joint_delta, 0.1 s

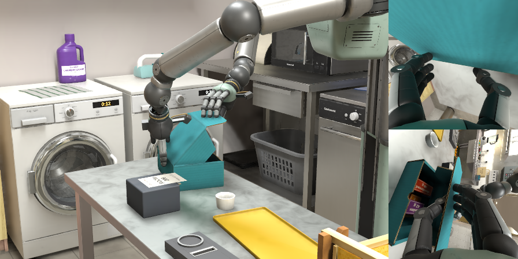R joints 57 61 -108 125 15 -12 54, 450 -42 198, 50 78 -39, 24 31 92, 0, tips 0 -11 144, 23 8 147, 0 6 147, -23 5 146. L joints 82 13 -118 63 -35 25 63, 609 -26 97, -5 -50 -86, -6 86 -50, 80, tips 0 50 145, 23 -48 147, 0 -48 146, -23 -48 147. Torso joints 852. Base. Camera 645 1621 584, -8 -97 -25, -100 9 -1

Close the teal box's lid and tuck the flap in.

R501500500500499499499503t500498500i500502500m500502500r500502500 L500500500500500500500499t500500500i500500499m500500500r500500500 B500500500
